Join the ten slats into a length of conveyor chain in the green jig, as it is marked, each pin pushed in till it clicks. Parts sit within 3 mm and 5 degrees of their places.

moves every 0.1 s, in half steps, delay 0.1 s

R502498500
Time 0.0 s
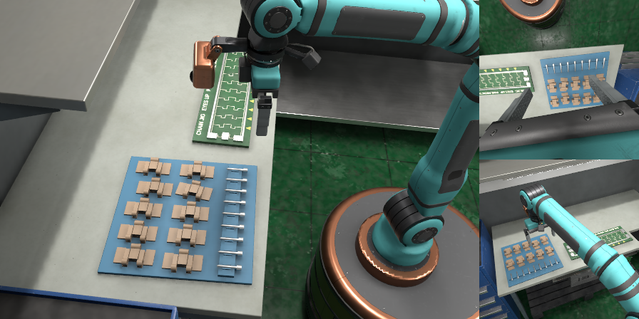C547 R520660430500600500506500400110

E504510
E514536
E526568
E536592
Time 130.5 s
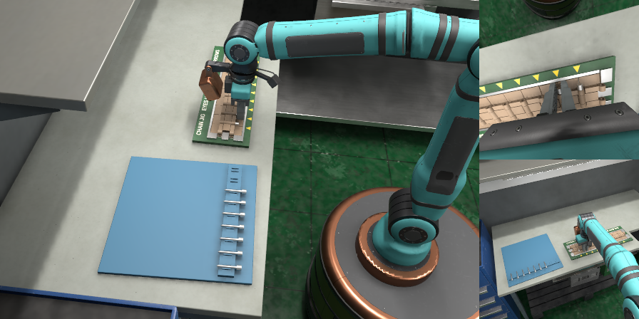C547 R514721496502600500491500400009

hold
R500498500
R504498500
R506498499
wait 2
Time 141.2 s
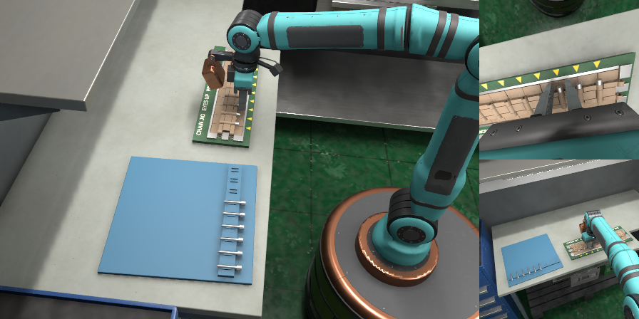C547 R515718505501600500493500400023

R504466420
R504476389500498500500
R507488371
R507494361
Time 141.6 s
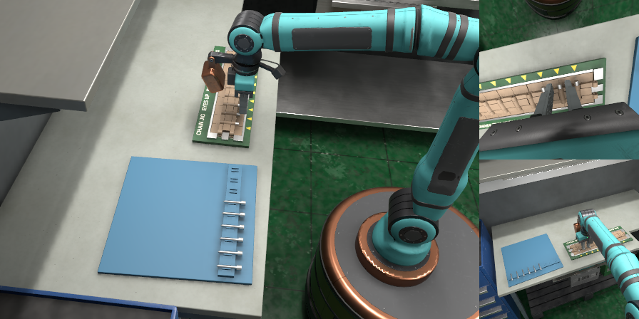C547 R515714493501600500493500400023

R507496357500498502500
R507496355
R507498355498496500500
R506498357
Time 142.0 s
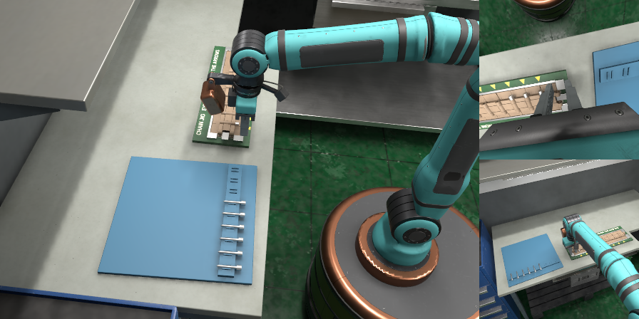C547 R516713471500600501494501400023

R507500357498498500500
R507498358498498502500
R508498356
R506498356498496500500
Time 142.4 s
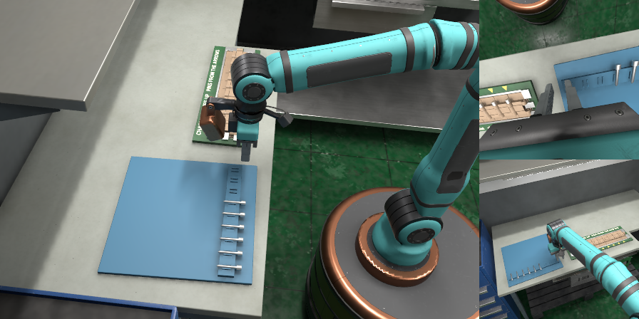C547 R517713449500600501496501400023

R507502360
R505508370498498500500
R505514396
R504516426
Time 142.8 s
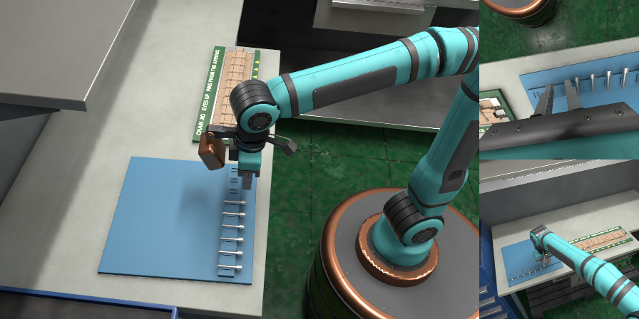C547 R518714428500600501497501400023

R503514458
hold
hold
R502500498
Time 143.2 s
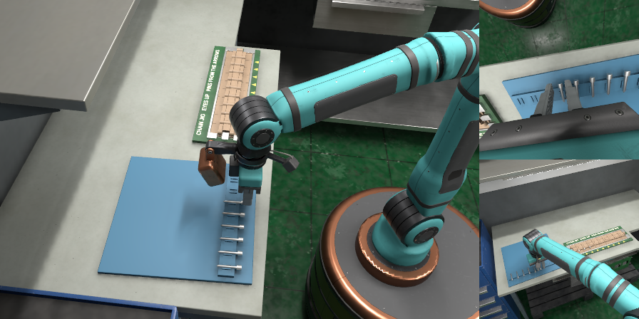C547 R518716421500600500497500400023

hold
hold
R500510500500504500500
R500520502500506500500
R498528502
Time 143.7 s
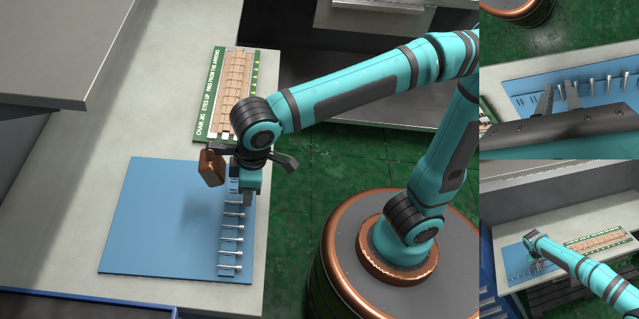C547 R518717420500600500497500400023

R500530502500504500500
hold
R502510500
hold
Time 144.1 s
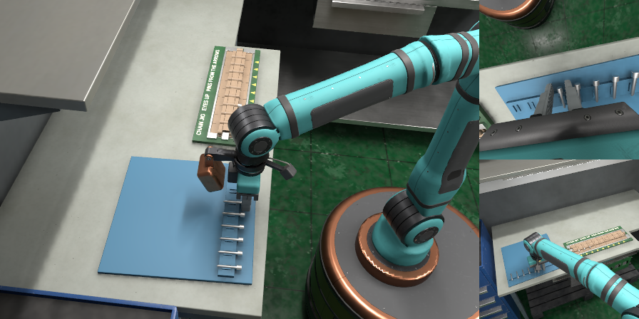C547 R518721420500600500494500400023

hold
R500498500500500500477
hold
R502498502
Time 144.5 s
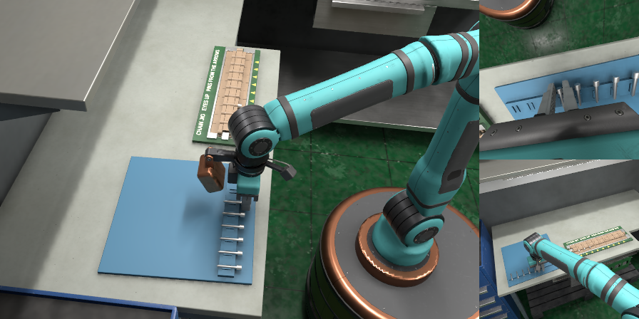C547 R517722420500600500494500400010

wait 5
R500498502
hold
hold
R502482502
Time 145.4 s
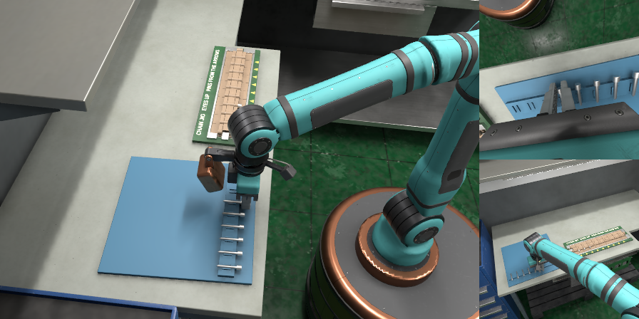C547 R517722420500600500494500400009

R502468506
R506456530
R509456560
R515468597
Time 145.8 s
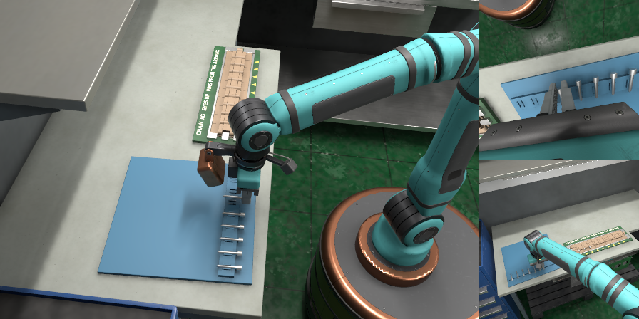C547 R518717422500600500494500400009

R519482627500502500500
R524492645
R525496653
R526498655502502500500
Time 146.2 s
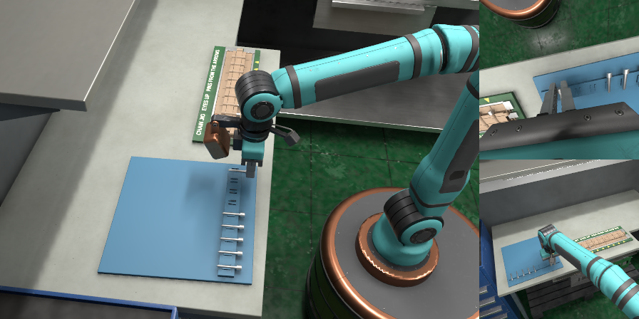C547 R520715441500600499494499400009

R524500657
R525500657
R525500657502502502500
R525500657
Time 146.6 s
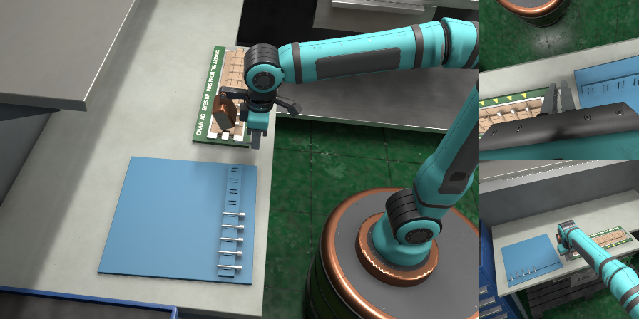C547 R524715465500600499493499400009

R526500657
R524500657502502500500
R522502655
R519508653
